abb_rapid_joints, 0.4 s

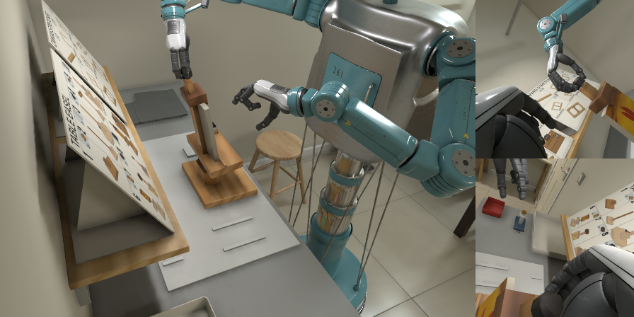R joints 105 48 -94 76 118 -72 -23, 519 -247 458, -19 3 -98, 60 79 -10, 29, tips 15 25 124, 21 69 125, 4 69 125. L joints 57 37 -52 111 72 -40 -3, 478 7 437, 26 -51 -82, -37 73 -58, 48, tips 15 -4 124, 15 -89 125, 6 -44 74. Torso joints 470. Camera 957 651 895, -46 -65 -60, -84 55 5
T_ROB_R: MoveAbsJ [104.9,48.3,-94.3,75.8,118.3,-72.4,-23.5], vmax, fine, tool0;
T_ROB_R: g_MoveTo 29.4;
T_ROB_R: Set_thumb [14.8,24.8,124.1];
T_ROB_R: Set_index [21.1,69.1,125.5];
T_ROB_R: Set_middle [3.8,69.4,124.7];
T_ROB_L: MoveAbsJ [57.5,37.3,-52.5,111.3,72.2,-40.2,-3.3], vmax, fine, tool0;
T_ROB_L: g_MoveTo 47.6;
T_ROB_L: Set_thumb [15.4,-3.7,124.3];
T_ROB_L: Set_index [15.4,-89.0,125.5];
T_ROB_L: Set_middle [6.2,-43.7,74.4];
Set_torso [469.6];

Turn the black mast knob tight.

T_ROB_R: MoveAbsJ [118.8,47.6,-109.4,94.0,92.2,-68.7,44.0], vmax, fine, tool0;
T_ROB_R: g_MoveTo 14.1;
T_ROB_R: Set_thumb [16.8,36.3,121.7];
T_ROB_R: Set_index [20.9,59.6,123.5];
T_ROB_R: Set_middle [3.9,65.7,123.8];
T_ROB_L: MoveAbsJ [57.7,37.3,-52.4,111.4,72.2,-40.3,-3.1], vmax, fine, tool0;
T_ROB_L: g_MoveTo 47.2;
T_ROB_L: Set_thumb [15.4,-3.8,124.3];
T_ROB_L: Set_index [16.1,-88.9,125.5];
T_ROB_L: Set_middle [6.3,-43.7,75.1];
Set_torso [467.8];
